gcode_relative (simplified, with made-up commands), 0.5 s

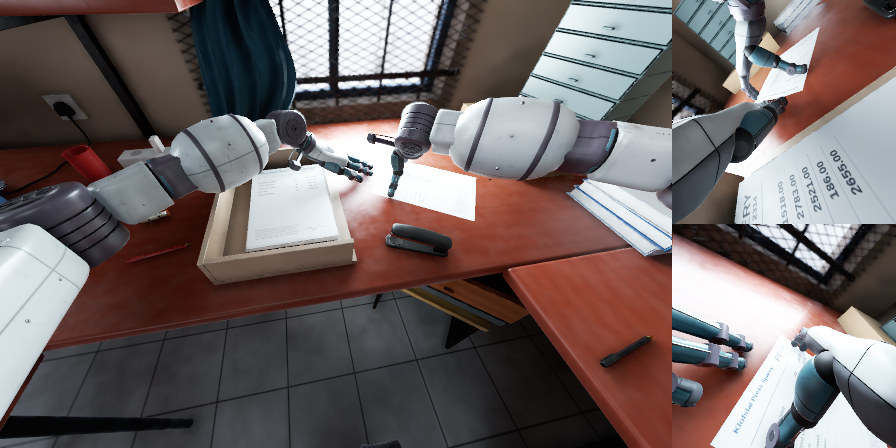R 816 -313 0, 1 0 -100, 87 -49 1, 119, tips 22 -40 133, 30 154 136, 6 157 136. L 854 -113 -23, 18 -6 -98, -8 99 -7, 36, tips 73 -128 92, 38 -178 119, 6 -190 125. Camera 256 -13 457, 65 -11 -75, -17 -98 0

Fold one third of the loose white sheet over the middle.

T1 G91 G1 X-0.1 Y-0.1 Z2.4
T1 M100 (thumb) 0.2 2.0 1.8
T1 M100 (index) -0.1 -3.0 3.6
T1 M100 (middle) 0.1 -3.2 2.1
T2 G91 G1 X0.0 Y0.0 Z0.0 A0.0 B0.0 C0.0 S33.9
T2 M100 (middle) -0.1 1.2 0.3
